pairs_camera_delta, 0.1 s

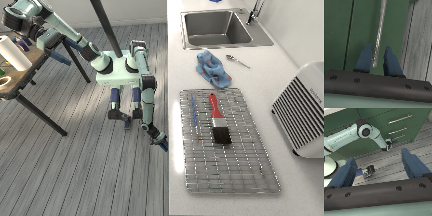R -393 -237 671, 78 46 41, -16 79 -59, 94. L 42 283 1040, 63 76 14, -66 44 61, 28. Camera 1222, -7 -61 -79

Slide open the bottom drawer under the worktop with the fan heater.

R: position x=+0 y=+0 z=+0 | L: position x=+20 y=+21 z=+3 rotation rx=+0.0 ry=+0.1 rz=-0.1
